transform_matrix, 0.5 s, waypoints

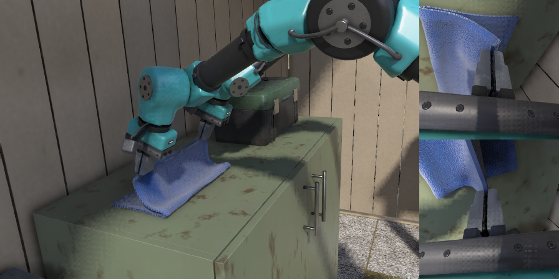R 777 -167 104, 38 -5 -93, 92 -13 38, 3. L 815 107 103, 37 -6 -93, 92 -13 37, 3. Camera 394 784 381, 35 -90 -28, -94 -34 -7
right matrix: 0.139 0.916 0.375 0.777 0.990 -0.132 -0.046 -0.167 0.007 0.378 -0.926 0.104; gripper: 0.003
left matrix: 0.141 0.919 0.368 0.815 0.990 -0.130 -0.055 0.107 -0.003 0.372 -0.928 0.103; gripper: 0.003

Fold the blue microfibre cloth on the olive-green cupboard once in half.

right matrix: 0.140 0.915 0.379 0.791 0.990 -0.132 -0.049 -0.170 0.006 0.382 -0.924 0.093; gripper: 0.000
left matrix: 0.140 0.917 0.373 0.829 0.990 -0.129 -0.054 0.105 -0.002 0.376 -0.926 0.092; gripper: 0.000
